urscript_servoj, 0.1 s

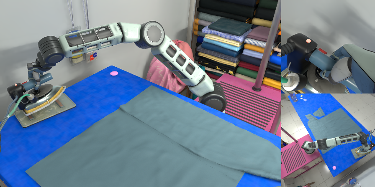R joints 55 40 43 60 -60 69 86, 900 -587 135, 21 -1 -98, -7 -100 -1, 11, tips 14 29 103, 16 56 105, 4 49 104, -10 47 101, -24 52 92. Camera 1342 361 742, -63 -53 -56, -64 77 0
servoj([0.9686, 0.7009, 0.7435, 1.0547, -1.0539, 1.2078, 1.4967])
rq_move(221)
set_thumb([0.014, 0.029, 0.103])
set_index([0.016, 0.056, 0.105])
set_middle([0.004, 0.049, 0.104])
set_ring([-0.010, 0.047, 0.101])
set_little([-0.024, 0.052, 0.092])

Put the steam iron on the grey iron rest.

servoj([0.9619, 0.7062, 0.7400, 1.0349, -1.0570, 1.2130, 1.4902])
rq_move(255)
set_thumb([0.017, 0.061, 0.085])
set_index([0.017, 0.036, 0.097])
set_middle([0.004, 0.040, 0.100])
set_ring([-0.010, 0.044, 0.100])
set_little([-0.023, 0.050, 0.091])
